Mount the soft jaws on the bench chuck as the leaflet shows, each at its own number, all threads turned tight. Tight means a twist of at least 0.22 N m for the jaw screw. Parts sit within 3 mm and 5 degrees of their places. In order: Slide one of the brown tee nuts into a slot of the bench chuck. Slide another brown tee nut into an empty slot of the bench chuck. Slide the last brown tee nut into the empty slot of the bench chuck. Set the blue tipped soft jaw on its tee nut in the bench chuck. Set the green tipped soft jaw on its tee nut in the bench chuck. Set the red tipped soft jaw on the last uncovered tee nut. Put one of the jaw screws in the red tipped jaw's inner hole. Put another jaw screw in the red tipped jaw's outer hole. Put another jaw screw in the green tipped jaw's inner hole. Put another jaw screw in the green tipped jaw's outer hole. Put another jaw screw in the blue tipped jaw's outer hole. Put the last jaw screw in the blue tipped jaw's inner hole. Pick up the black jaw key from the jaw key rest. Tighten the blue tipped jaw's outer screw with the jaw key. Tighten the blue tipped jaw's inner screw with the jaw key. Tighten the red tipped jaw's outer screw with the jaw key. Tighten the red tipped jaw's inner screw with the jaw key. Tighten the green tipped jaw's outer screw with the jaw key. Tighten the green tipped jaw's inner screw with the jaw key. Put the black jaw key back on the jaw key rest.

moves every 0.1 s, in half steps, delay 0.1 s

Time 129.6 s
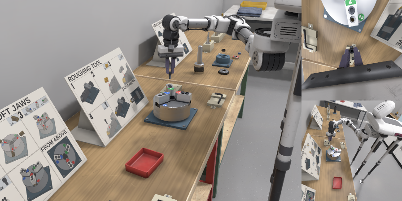C526 R524630601500600500401500483014e604585643

R493484408500508500500
R493504436498506500500
R497518465
R498516486
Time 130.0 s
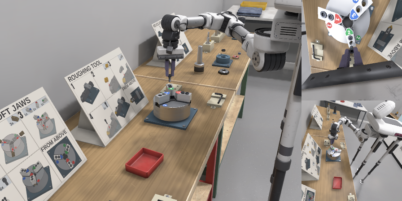C526 R522628585500600500401500489014e593580639

hold
hold
hold
R500504500
R500510500
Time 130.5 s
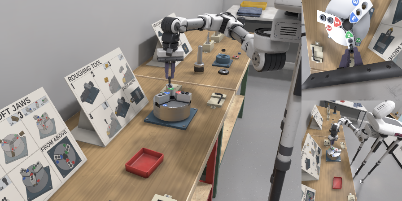C526 R522630583500600500401500488014e592581639

R500514500
R500516500
R498516500
R498514500
